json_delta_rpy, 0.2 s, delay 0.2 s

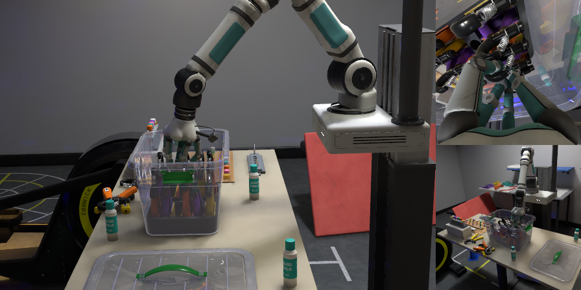R 590 152 183, 20 -6 -98, 96 21 19, 16, tips 0 -27 147, 7 -3 151, 7 9 149, -5 8 149, -5 -3 150. Base. Camera 449 1919 718, 1 -97 -26, -100 0 -3

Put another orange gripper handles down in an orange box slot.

{"arm": {"grip": 0.31, "thumb": {"thumb_x": 0.0, "thumb_y": -6.6, "thumb_z": 0.2}, "index": {"index_x": 16.2, "index_y": -5.0, "index_z": -2.9}, "middle": {"middle_x": 10.3, "middle_y": 15.2, "middle_z": -1.2}, "ring": {"ring_x": -11.0, "ring_y": 14.9, "ring_z": -0.9}, "little": {"little_x": -16.6, "little_y": -5.4, "little_z": -4.2}}}
